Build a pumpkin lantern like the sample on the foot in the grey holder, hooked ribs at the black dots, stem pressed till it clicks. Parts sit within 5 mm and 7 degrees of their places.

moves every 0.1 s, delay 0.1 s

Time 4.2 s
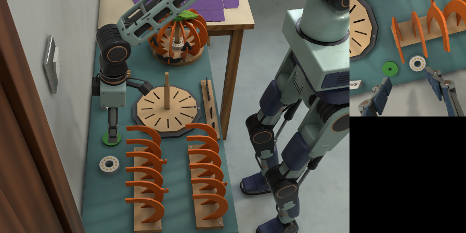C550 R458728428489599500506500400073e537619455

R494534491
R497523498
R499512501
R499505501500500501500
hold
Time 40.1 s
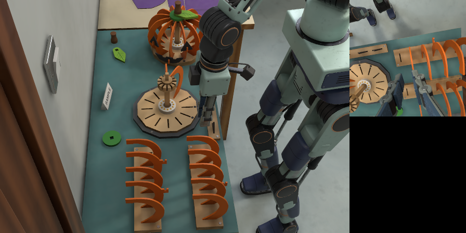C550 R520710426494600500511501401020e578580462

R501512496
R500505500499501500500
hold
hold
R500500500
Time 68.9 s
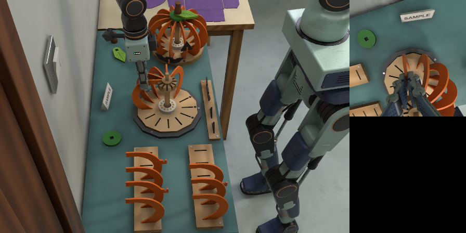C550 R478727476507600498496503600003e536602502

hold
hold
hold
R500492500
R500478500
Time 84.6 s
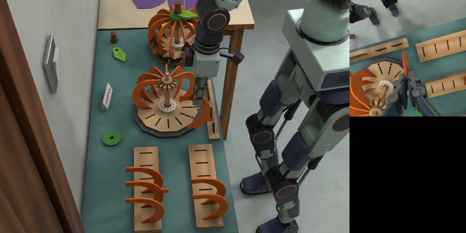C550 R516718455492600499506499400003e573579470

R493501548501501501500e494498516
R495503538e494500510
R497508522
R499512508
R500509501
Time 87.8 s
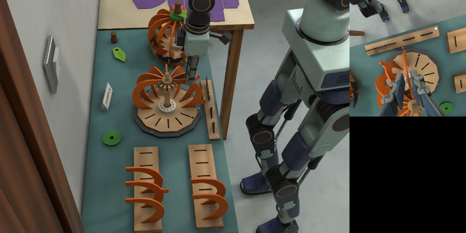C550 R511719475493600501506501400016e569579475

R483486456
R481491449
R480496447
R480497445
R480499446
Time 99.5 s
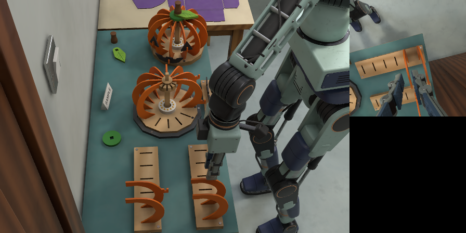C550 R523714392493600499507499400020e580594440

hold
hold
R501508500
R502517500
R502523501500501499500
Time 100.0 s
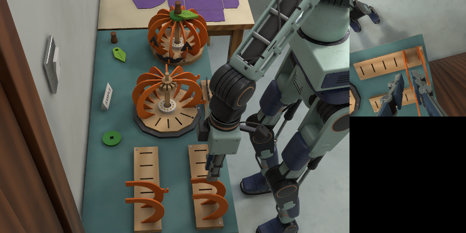C550 R524718391494600499506499400020e580595439

R500524501
R500521500
R500516499
R500509500
R500503500
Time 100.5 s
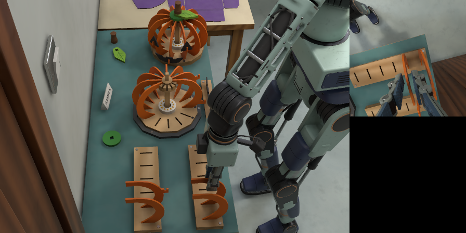C550 R524728391494600499505499400020e577599436

hold
R500499500500500500480
hold
hold
R500500500
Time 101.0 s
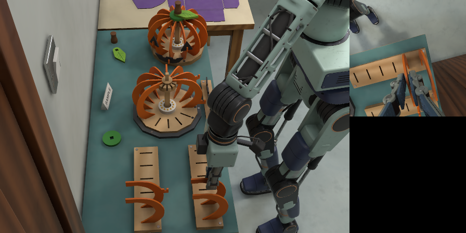C550 R524728392494600498505499400005e577599436

hold
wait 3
R500495500
R500489500
R500484500
R500482501500501500500
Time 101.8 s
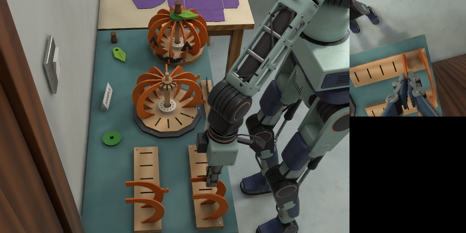C550 R524726392494600498505499400003e577598436

R496484509500508500500
R490488519500516500500
R483493530499526499500e500494506
R479496538499533498500
R477498542500537498500
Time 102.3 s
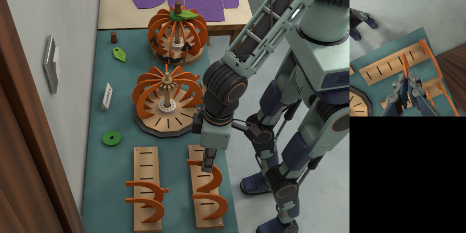C550 R519718401495600499476498403003e578593441

R476499544501538499500
R477500543501538499500
R477500544500538499500
R477500544501538500500
R477500544501538500500
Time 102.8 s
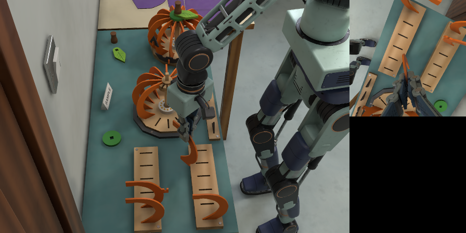C550 R507718423498600501422499437003e574593444

R477500543501538500500
R477500543501537500500
R475500544502538501500
R477501543502537501500
R479501539502534501500
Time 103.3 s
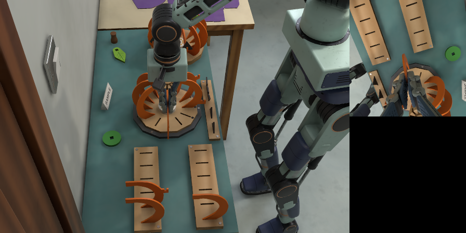C550 R494718449500600504401500511003e564598445

R483502533502529501500e484514498
R490507519501517500500e488513497
R496512507501507500500
R499510501
R500504500500500501500
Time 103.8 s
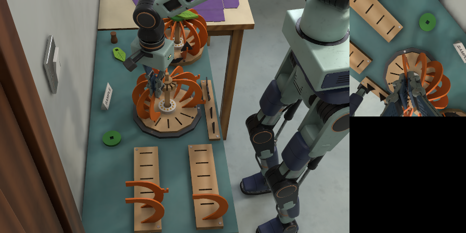C550 R487722461502600506411500546003e558604444

hold
R500500500
hold
hold
hold
R499502500500500498500
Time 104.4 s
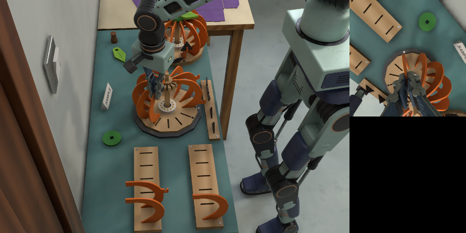C550 R487722461501600505411499546003e558604444

R498504500500500497500
R499505501
R501504501
hold
hold
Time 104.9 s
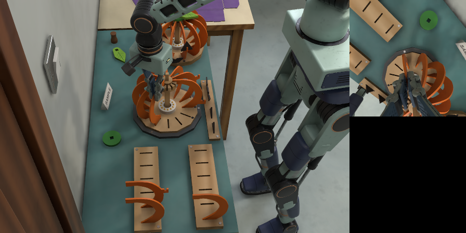C550 R487724461504600505411501545003e556605444

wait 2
R500501501
R500503501499500500500
R500504501
R500505501
R500506500499500500500
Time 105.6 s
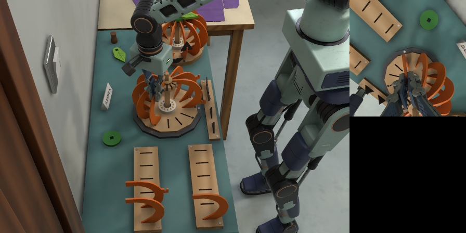C550 R487725461504600504411502546003e555606445

R500506500
R500506501
R500505500
R500502500
R500500500
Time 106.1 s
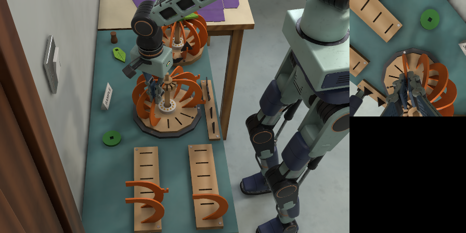C550 R487727461504600504411502546003e554607445

hold
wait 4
R500500500500500500510
hold
hold
hold
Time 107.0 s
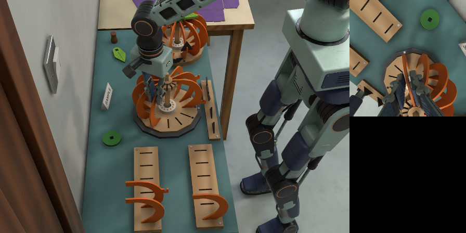C550 R487727461504600504411502546016e554607445

R500496500
R500483500
R500472495500496500500
R499471481499485500500
R498477468499473500504
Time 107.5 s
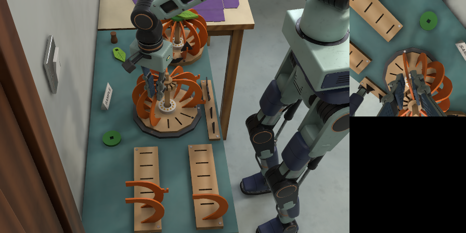C550 R487719460504600503409502541016e558601446

R497485458498465500500
R498491454498462500500
R497495453498461501500
R497497452498460501500
R498499452499460501500
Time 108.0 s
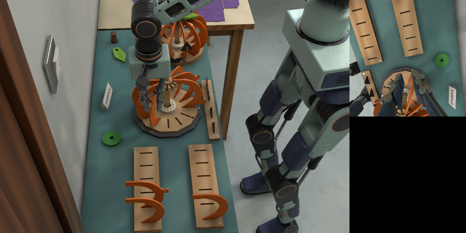C550 R486713439501600502402501482020e561600446

R498500453499461501500
R498500452499461501500e498510491
R497500453499460501500e497512491
R498501452499460502500
R497501454499462502500
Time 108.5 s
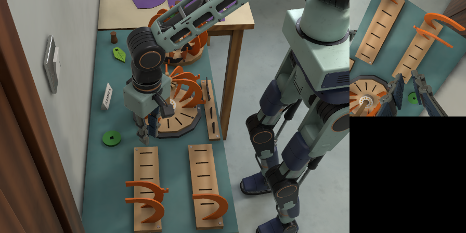C550 R485712413498600501441500419020e560605441

R498501456500463502500
R498502461500467502500
R498503471499476501500
R499504483499485501500
R499503492
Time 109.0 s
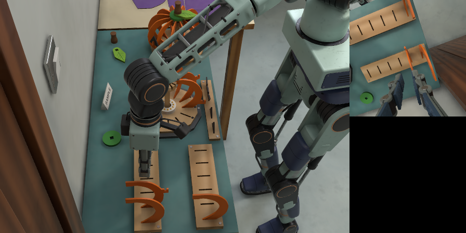C550 R483713391495600499502499400020e556614437

R500502497500498500500
R500501500500500500500
hold
hold
R501508499
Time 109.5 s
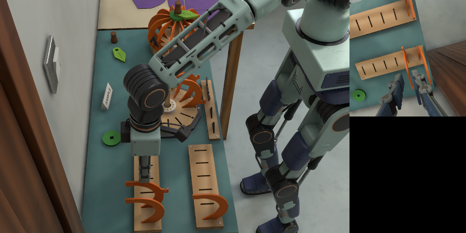C550 R483714390494600498506499400020e556615437

R501517499
R502524500499500499500
R501524500
R500521501
R500516500
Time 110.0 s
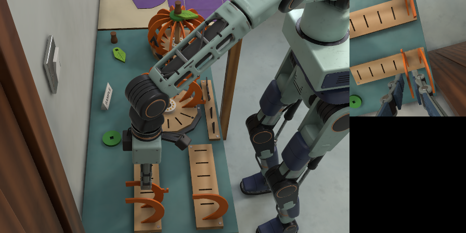C550 R484724389495600497506498400020e554619435

R500508500
hold
hold
R500500500500500500480
hold
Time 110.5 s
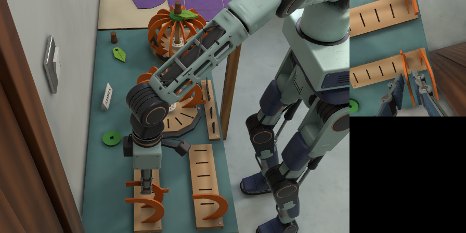C550 R484727389495600497506498400020e553620435

hold
hold
hold
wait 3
R500495500
R500489500
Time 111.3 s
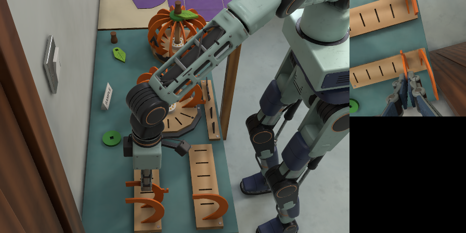C550 R484727389495600497506498400003e553620435

R500484500
R501482502
R504484511501502500500
R508488523501505500500
R513492538500508500500
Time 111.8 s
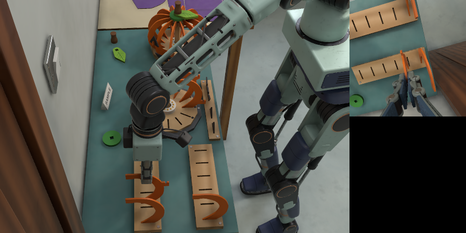C550 R484720391495600498504498400003e555615437

R516495550500509500500e517465517
R519497557501510500500e517467519
R520499560501512499500e515470521
R520500560501512499500
R520500560501511499500
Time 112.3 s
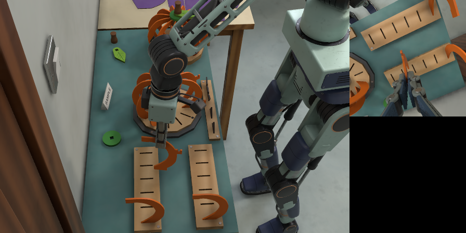C550 R494717421494600498484497401003e565594449

R520499560501511500500
R520499560501512500500
R520500561501512499500
R519501558501511499500
R517502551501510500500
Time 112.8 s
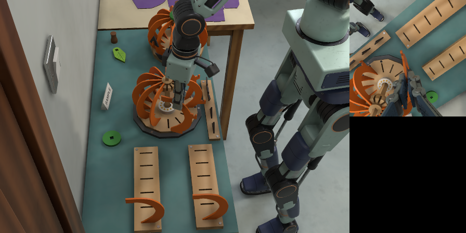C550 R505717453494600500464498407003e570583463

R515504541501508500500
R508509524501505499500
R503513510
R500511502
hold
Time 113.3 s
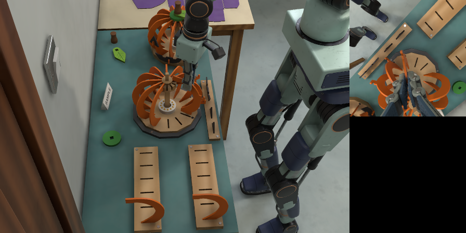C550 R511722468494600501454499411003e568582467

hold
R500500499
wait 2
R500500500
R499501500501500500500
R499502499503500500500
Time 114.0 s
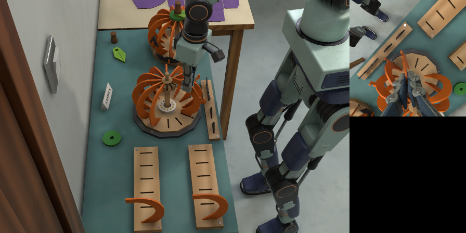C550 R511722468494600501455498411003e568583467

R499502499502500499500
R499502500
R499504501
R499505501
R499505501500500499500
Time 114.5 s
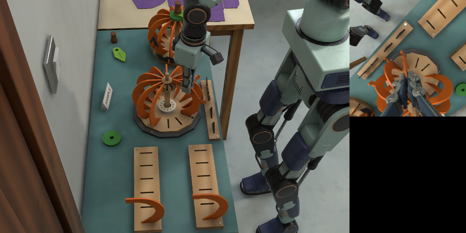C550 R510724468495600504455501411003e567584465

R500505500
R500506499
R500506499499500500500
hold
R500501500
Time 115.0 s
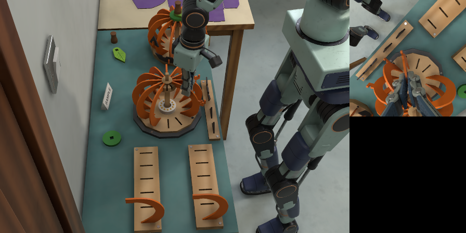C550 R510727468496600503454501411003e564586464

hold
hold
R500500500500500500510
hold
hold
hold
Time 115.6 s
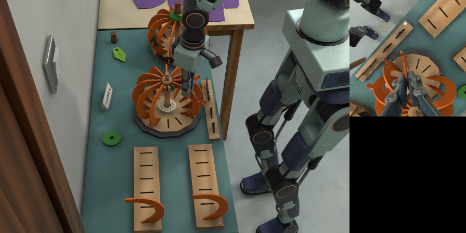C550 R510727468496600503454501411011e564586464

R500492500
R500478500
R501472491500498500500
R504477474500495500500
R506486457500493500504
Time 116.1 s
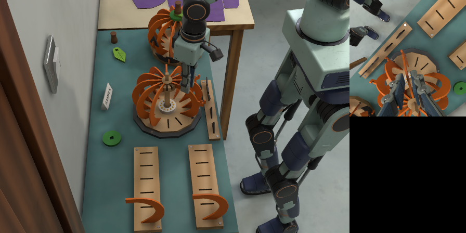C550 R510718465495600503456500410016e571581465

R508491446500491500500e515502481
R510493442500490499500
R510495441500490500500
R509496441499490500500
R510497441499489500500
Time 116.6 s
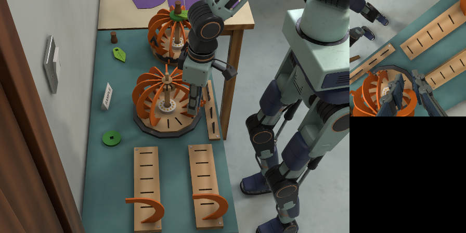C550 R515714436495600502473501404020e578584455

R510498440499489500500
R510499439499489500500
R509499440499490500500
R509500442499490500500
R509501444499490500500
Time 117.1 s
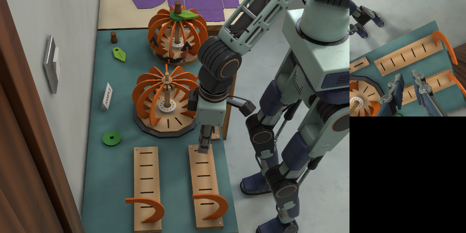C550 R519712406495600501490500400020e580589445

R508502449499491501500e504518478
R507502460499493501500e503516482
R505503473499495500500e501511489
R502503485
R500503493499499500500
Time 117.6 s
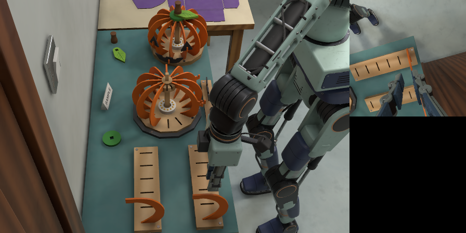C550 R523714381495600500506500400020e581599434

hold
hold
hold
R501509501499500500500
R502518501
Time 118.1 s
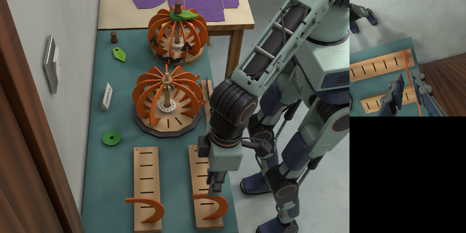C550 R523714380495600499506499400020e580600434

R503523501
R502524500
R501521500
R500516500
R499508500
